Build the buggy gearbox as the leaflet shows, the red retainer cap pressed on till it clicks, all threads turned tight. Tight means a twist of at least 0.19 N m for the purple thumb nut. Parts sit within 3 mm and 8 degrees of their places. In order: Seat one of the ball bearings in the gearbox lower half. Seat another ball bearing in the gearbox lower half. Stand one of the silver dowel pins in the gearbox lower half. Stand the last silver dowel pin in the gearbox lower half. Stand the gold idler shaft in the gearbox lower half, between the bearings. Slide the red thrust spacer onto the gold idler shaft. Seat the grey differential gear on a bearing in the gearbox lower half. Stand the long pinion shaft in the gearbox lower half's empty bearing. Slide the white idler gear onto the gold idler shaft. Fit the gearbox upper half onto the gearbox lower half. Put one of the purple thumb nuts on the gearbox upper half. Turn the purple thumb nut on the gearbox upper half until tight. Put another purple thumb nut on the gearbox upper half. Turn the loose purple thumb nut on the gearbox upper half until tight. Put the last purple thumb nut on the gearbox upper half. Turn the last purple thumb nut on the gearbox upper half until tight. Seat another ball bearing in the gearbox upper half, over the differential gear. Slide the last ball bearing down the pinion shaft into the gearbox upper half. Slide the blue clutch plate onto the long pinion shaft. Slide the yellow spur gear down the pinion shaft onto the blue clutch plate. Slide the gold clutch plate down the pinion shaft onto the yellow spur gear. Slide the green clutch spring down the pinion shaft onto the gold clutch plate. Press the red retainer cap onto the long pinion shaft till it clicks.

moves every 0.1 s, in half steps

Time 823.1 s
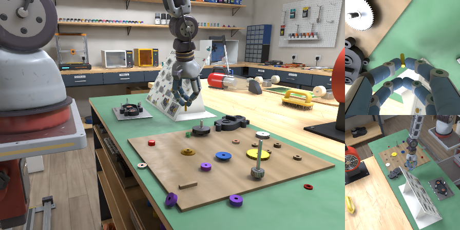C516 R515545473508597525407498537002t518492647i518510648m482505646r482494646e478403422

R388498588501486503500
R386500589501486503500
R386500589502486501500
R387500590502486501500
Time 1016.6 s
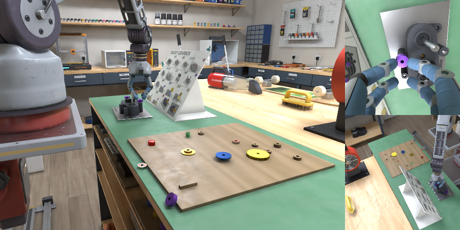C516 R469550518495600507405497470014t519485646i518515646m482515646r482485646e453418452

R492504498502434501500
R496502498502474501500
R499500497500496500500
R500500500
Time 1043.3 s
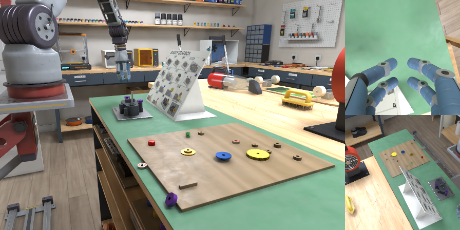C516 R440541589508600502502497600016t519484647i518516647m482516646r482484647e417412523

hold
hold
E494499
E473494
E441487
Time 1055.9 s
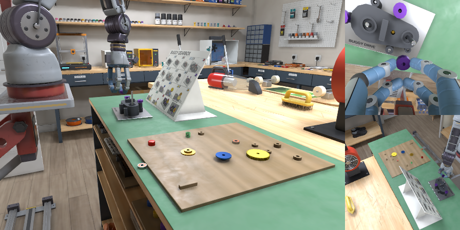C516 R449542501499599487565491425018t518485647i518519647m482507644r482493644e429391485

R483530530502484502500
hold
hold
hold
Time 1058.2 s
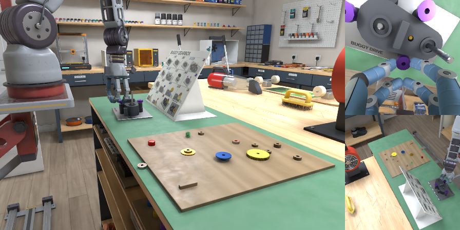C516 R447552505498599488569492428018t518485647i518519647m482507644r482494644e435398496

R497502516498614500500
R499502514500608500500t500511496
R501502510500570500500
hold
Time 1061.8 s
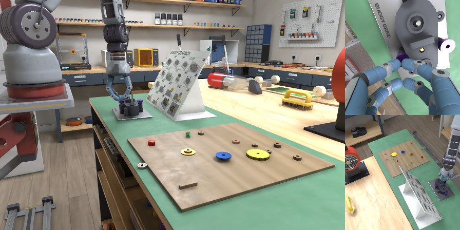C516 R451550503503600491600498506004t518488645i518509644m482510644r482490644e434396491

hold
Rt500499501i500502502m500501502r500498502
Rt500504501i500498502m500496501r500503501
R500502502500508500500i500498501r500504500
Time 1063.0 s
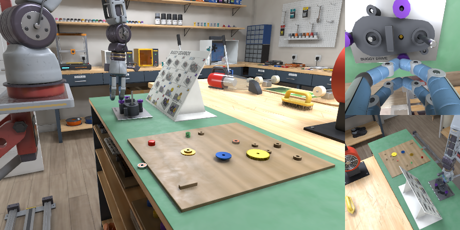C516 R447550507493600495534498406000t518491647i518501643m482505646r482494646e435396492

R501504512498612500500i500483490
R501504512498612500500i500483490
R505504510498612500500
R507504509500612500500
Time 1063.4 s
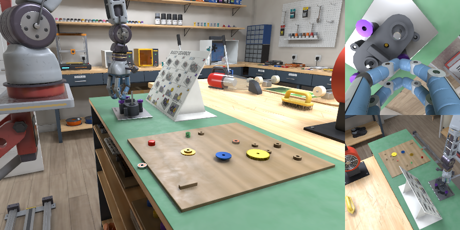C516 R448550511492600503448498414000t518491646i518501643m482505646r482494646e436396491

R509504507500612500500t500516492i500487493m500480489r500519489
R509502505498604502500t500508496i500496498m500490495r500509495
R504502502498568502500t500502499i500504502m500499499r500501499
hold
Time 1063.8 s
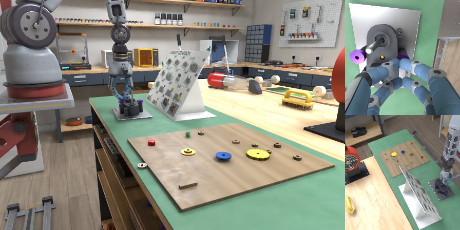C516 R450550512494600507410498457000t518490647i518503644m482506646r482493646e436396490

R498504498500508500500i500503501
R500504498t501509495i500493496m500489494r500511494
Rt501516492i500483490m500480488r500520488
R498502498t501518491i500481489m500477487r500523487
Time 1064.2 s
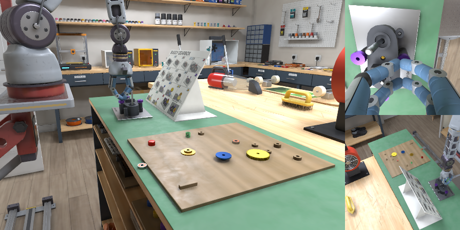C516 R450550512495600507409498458000t518491646i518503643m482505645r482494645e437396490

R496498496t500512494i500489494m500485492r500515492
R496494496t500501499i500503501m500499499r500501499
Rt500494501i500513504m500510502r500491502
Rt500493501m500510502r500490502
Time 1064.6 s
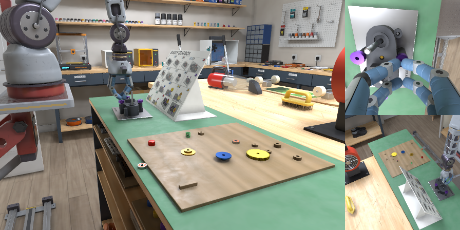C516 R449549512494600507409498459000t518490646i518506644m482507645r482492645e436395490

Rr500492502
R500500500500492500500t500498500r500497501
R496500496500452500500
R489500493500410502500
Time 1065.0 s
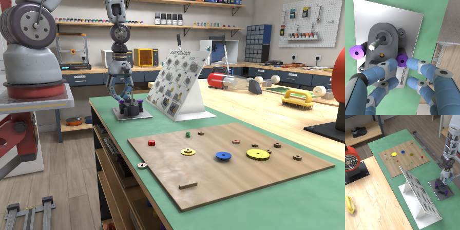C516 R449549511493600506421498439013t518485646i518514647m482515647r482485647e436396490

R489500489500388502500
R491500487500384500500
R495500484500384500500
R497500484500384500500
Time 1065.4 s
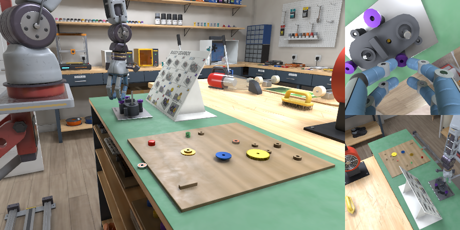C516 R447549508491600499482497402013t518485646i518514647m482515647r482485647e435396491

R501500486500382500500
R503500486500382500500
R507500485500384502500
R509500487500384502500
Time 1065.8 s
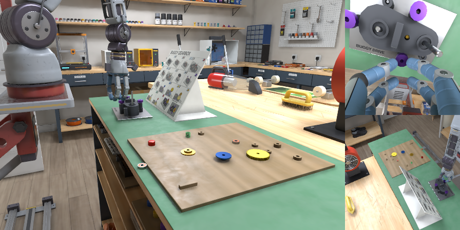C516 R448549505495600492570498429013t518485646i518514647m482515647r482485647e434396491

R513502491502384500500
R513506493502392500500
R508506495500430500500
hold
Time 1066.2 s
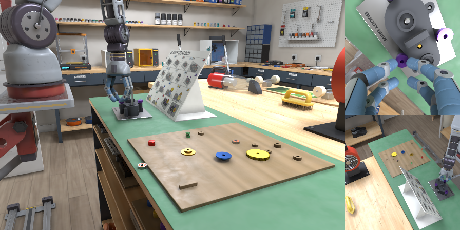C516 R450550503501600491599498484014t518485646i518515647m482515647r482485647e435396492

R500500500
hold
Rt500501500i500498500m500498500r500502500
Rt500505500i500494500m500495500r500505500
R500502502500508500500r500505500
R494502505500546500500t500505500i500494499m500494500r500505500
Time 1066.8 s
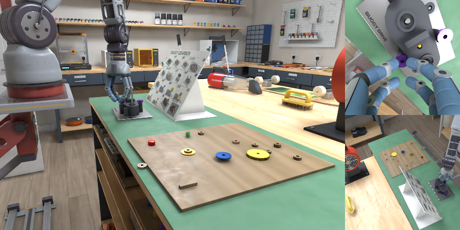C516 R450550504501600491598497482010t518488647i518514648m482512647r482489647e434396492

R488504505500590500500t500505500i500492499m500494500r500506500
R487504509498614500500t501500500m500494500r500506500
R489504511498618500500i500492499
R491506513500620500500t500505498i500492497m500495498r500505498
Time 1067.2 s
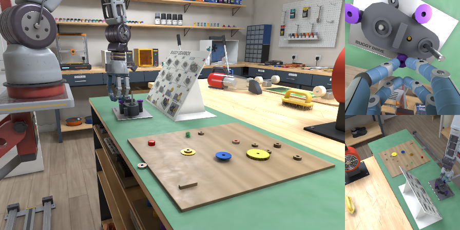C516 R448550505495600493562497421008t518488647i518513648m482507648r482493648e435396492

R493506515500620500500t500512495i500482492m500485492r500514492
R497504516500618500500t500519491i500473486m500477486r500523486
R499504516500618502500t500521489i500470483m500474484r500525484
R503504516500620502500t500521490m500475485r500525485
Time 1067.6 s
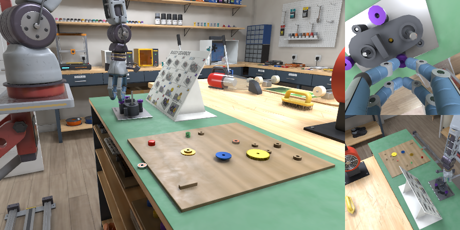C516 R447550509491600499482498402008t519489647i518513648m482505646r482495646e436396491

R507504515500620500500
R511504513500620500500
R513504511500612500500
R509504507500572502500
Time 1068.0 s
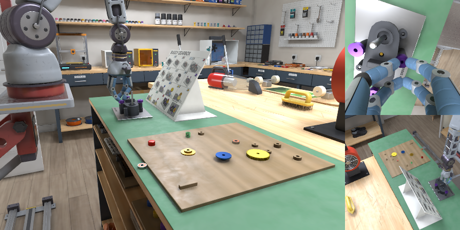C516 R449550511494600506415498448008t518489647i518513648m482505646r482495646e436396490

hold
hold
R500504502500502500500
hold
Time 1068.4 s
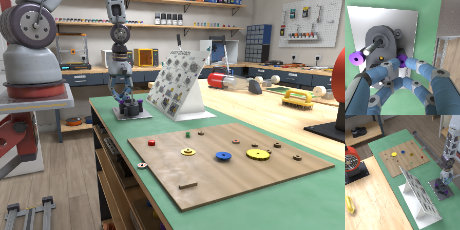C516 R449550512494600506409497459008t519489647i518513648m482505646r482495646e436396490

hold
R500500502t500520490m500476486r500524486
R500496502502494502500t500515493i500477488m500483490r500517490
R496494498502458502500t500504497i500491495m500498497r500502497
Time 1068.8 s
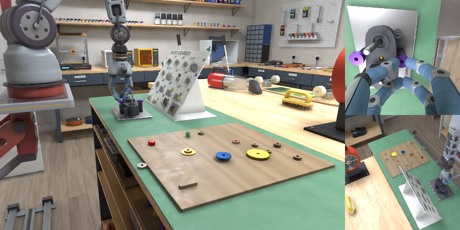C516 R449550512494600507410497457007t519489647i518513648m482505646r482495646e436396490

R491496495500418500500t499497499i500501498m500508500r500491500
R491496491500398500500t499496500i500503498m500509501r500490501
R491498489500394500500
R493500487500396500500i500504501r500496501
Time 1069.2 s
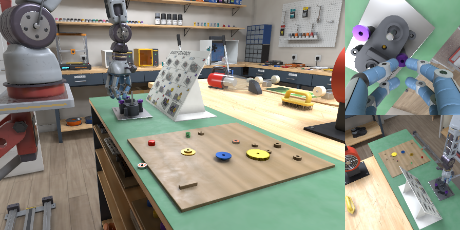C516 R447549510491600501455497411012t518486647i518514646m482513646r482486646e435396490

R495500486500396500500
R501502486500394502500
R501500486500394502500
R505500488500396500500
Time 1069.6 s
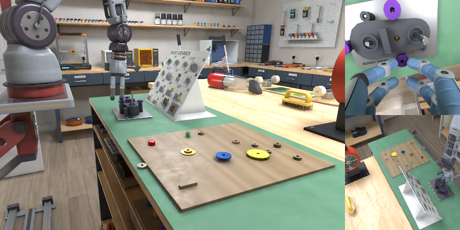C516 R447549507492600495530497405014t518485647i518515647m482514647r482485647e435396491

R507500487502396500500
R509500489502396500500
R509500491500396500500
R511504493500394500500
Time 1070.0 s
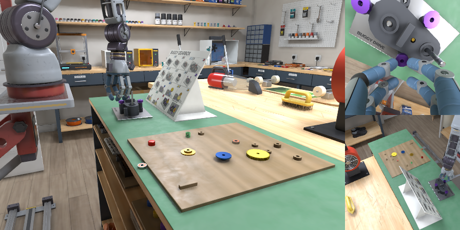C516 R449549504498600491587497451014t518485647i518515647m482514647r482485647e434395491

R514506495500402500500
R508504497500438500500
R502502500500476500500
hold
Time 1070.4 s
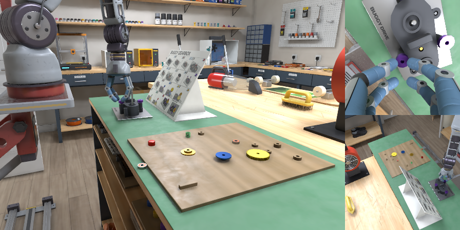C516 R451550504502600491600497497014t518485647i518515647m482514647r482485647e434396492

hold
Rt500502500i500498500m500498500r500502500
R500502500500508500500t500505500i500495500m500495500r500505500
R496502500500544500500t500506500i500495500m500495500
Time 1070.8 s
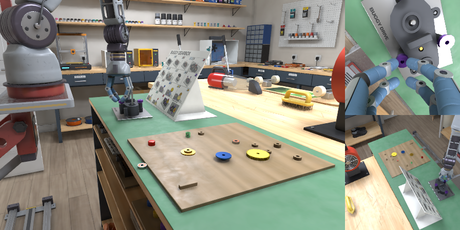C516 R451550504502600491600497492011t518487647i518514647m482512647r482488647e434396492

R490502503500582500500t500506500i500495500m500495500r500505500
R488502505498602500500t500507499i500494500m500495500r500505500
R489504507498606500500t500501499i500499499m500495500r500505500
R491504511498608500500t500503498i500496498m500499499r500501499
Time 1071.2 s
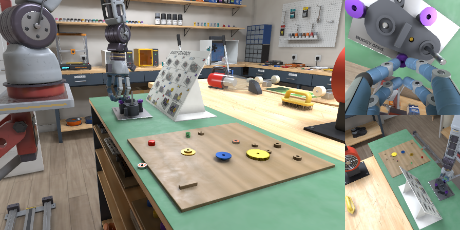C516 R448550505496600492570498429007t518489647i518513648m482507647r482493647e435396492

R493504511500608500500t501510496i500487494m500490495r500509495
R495504512500608500500t501517493i500477490m500481490r500518490
R497504514500608500500t501521490i500471485m500476486r500524487
R501504514498608500500r500523487
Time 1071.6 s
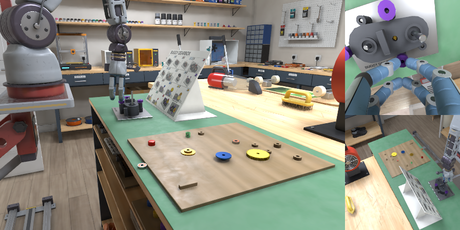C516 R447550508492600498501498400007t519490647i518513647m482505645r482495645e435396491

R503504514498608500500
R507504513500608500500
R509504511500608500500
R511504509500608500500
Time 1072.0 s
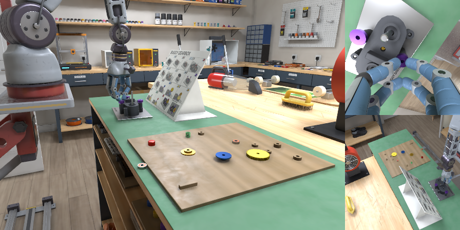C516 R448550511492600504431498428007t519490647i518513647m482505645r482495645e436396491

R513504507500600500500
R508504503500566500500
hold
R502504500
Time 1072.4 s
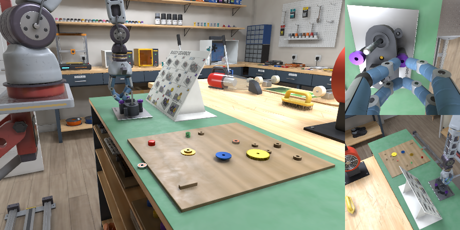C516 R449550512494600507409498458007t519490647i518513647m482505645r482495645e436396490

hold
hold
R502500500t499520490m500478487
R500496498500494500500t499514493i500478489m500485492r500515492
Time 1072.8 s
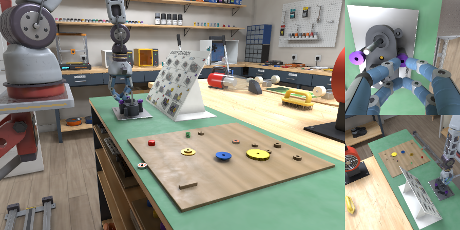C516 R449550512494600507409497458006t519490647i518513648m482505645r482495645e436396490

R496494496500458500500t499503497i500491496m500499498r500501498
R491496493500418500500t499496499i500501499m500509501r500492501
R491496489500396500500t500494499i500503499m500510501r500491501
R491500487500392500500t500493502
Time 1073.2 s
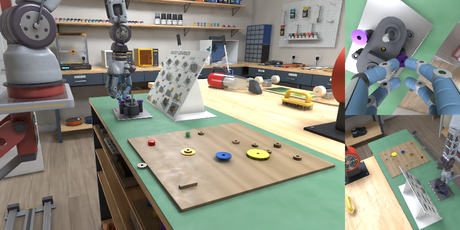C516 R448549510491600503447498415010t518486646i518513646m482513646r482488646e436396490

R493500487500392500500t500497501m500504501r500496501
R495500486500394502500
R499500486500394500500
R503500486500392500500
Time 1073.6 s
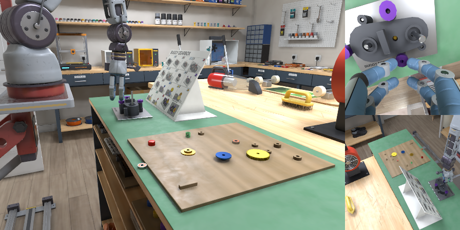C516 R447549507492600496523498403014t518485647i518515646m482515647r482485646e435396491

R505500486500392500500
R509500487500394500500
R509500489500394500500
R511502491500392500500
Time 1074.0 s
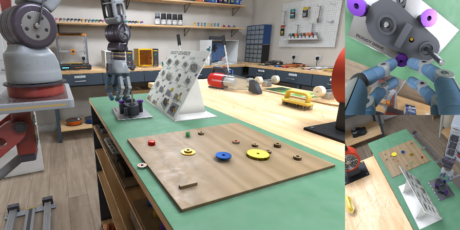C516 R449549504498600491585497447014t518485647i518515646m482515647r482485646e434395491

R513504493500392500500
R514506497500400500500
R508504499500438500500
R502502500500476500500
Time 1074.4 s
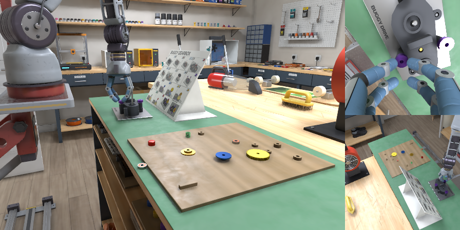C516 R451550503503600491600497500014t518485647i518515646m482515647r482485646e434396492

hold
hold
Rt500502500i500499500m500498500r500501500
R498502500500510500500t500505500i500495500m500495500r500505500
R494502501500544500500t500505500m500495500
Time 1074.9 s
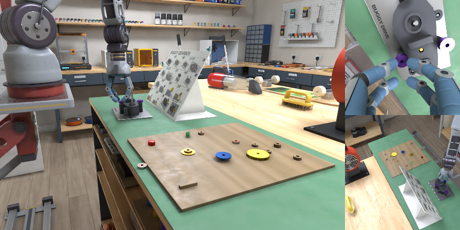C516 R451550503503600491600497500012t518486647i518514646m482513647r482486647e434396492

R490502503500582500500t500506500i500495500m500494500r500505500
R488502505500604500500t500506500i500494500m500494500r500505500
R489504509498610500500t500506500i500499500m500494500r500505500
R489504511498610500500t500501499r500505500
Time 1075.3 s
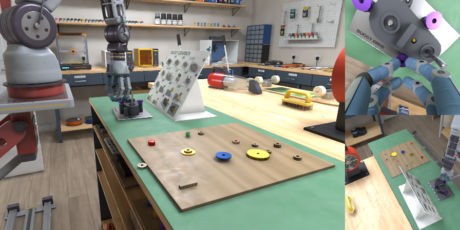C516 R448550504497600492579498438007t518490648i518513648m482507647r482492647e435396492

R491506513500610500500t501508496i500488495m500491495r500509496
R495506512500610500500t501514492i500478489m500482489r500518490
R497504514498610500500t501520489i500470484m500475484r500524484
R501504514498610500500t500520490r500523486
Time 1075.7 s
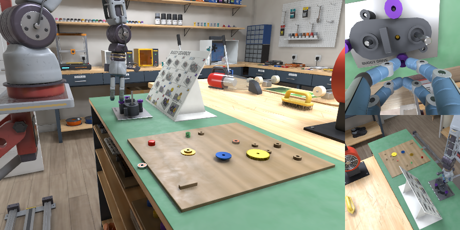C516 R447550507492600496513497401006t518490647i518513647m482505646r482495646e435396492

R505504514500610500500m500477486
R507504513500610500500
R509504513500610500500
R511504511500610500500
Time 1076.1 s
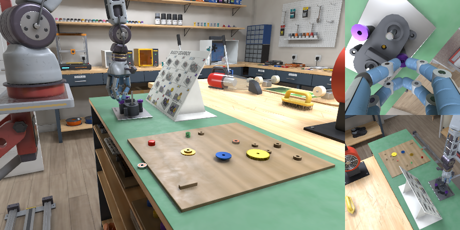C516 R448550511492600503439497421006t518490647i518513647m482505646r482495645e436396491

R513504507500602500500
R510504503500566500500
R504504502500528500500
R502504500
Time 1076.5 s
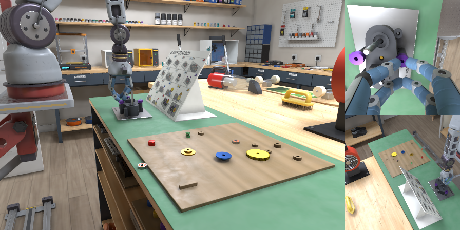C516 R449550512494600507409498459006t518490647i518513647m482505646r482495645e437396490

hold
Ri500471485r500522487
R502500500t500514493i500478489m500484491r500515491
R500496498500492500500t500503498i500491496m500499498r500501498
R496496496500454500500t500496500i500501499m500509501r500492501
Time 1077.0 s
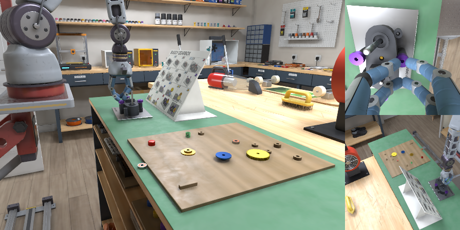C516 R449550512494600507410497458006t518490647i518513647m482505645r482494645e436396490

R491496493500412500500t500494500i500502499m500510501r500491501
R491498491500390500500i500503499
R491500487500386502500t500497500r500496501
R493500485500388502500
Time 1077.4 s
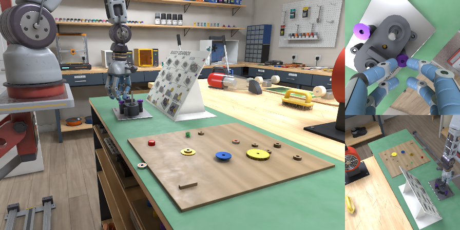C516 R447549510491600501459497409014t518484647i518515646m482515646r482486646e436396491

R497500484500388500500i500500501
R501500486500386500500t500501500
R503500486500386500500
R507500485500388500500
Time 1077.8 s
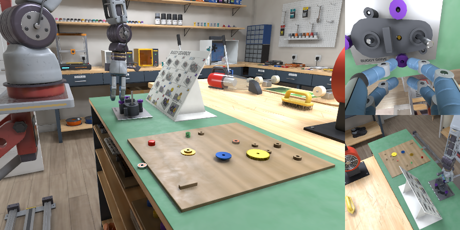C516 R447549506493600494540497408014t518485647i518515647m482515646r482485647e435396491

R509500487502388500500
R511500489500388502500
R511500491500388500500
R514504497500388500500
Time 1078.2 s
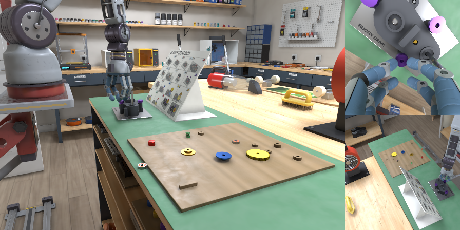C516 R450549504499600491594497466013t518485647i518515647m482515646r482485647e434396491

R514506499500394500500
R510504499500432500500
hold
Rt500499500
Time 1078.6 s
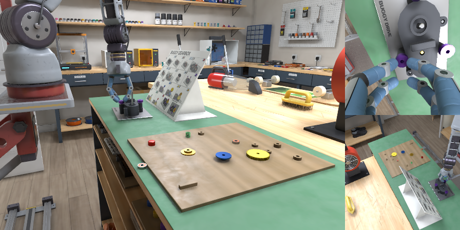C516 R452550503504600492599497516013t518486647i518515647m482515646r482485647e434396492

hold
R500502500t500502500i500497500m500499500r500502500
R500502500500500500500t500505500i500494500m500496500r500505500
R500502500500508500500r500505500
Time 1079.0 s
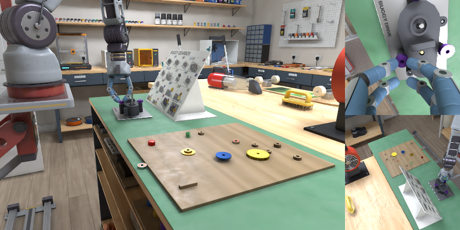C516 R452550503504600492599497516011t518487647i518514648m482513646r482488647e435396492

R494504501500546500500t500505500i500493499m500495500r500506500
R488504501500588500500i500492499m500495500r500506500
R486504503498610500500t500501500i500491499m500495500r500506500
R487506507498614500500t500500499m500495500
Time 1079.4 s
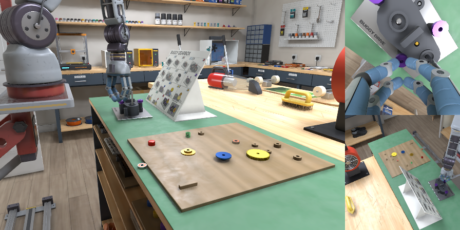C516 R450550504499600491590497456009t518488648i518513649m482508647r482494647e435396492

R487506511498614500500t500504499i500494498m500499500r500502499
R487506513500616500500t501511496i500484493m500490495r500511494
R491506513500616502500t501517492i500475487m500481489r500520488
R495506514500616502500t501520490i500469483m500475486r500525485
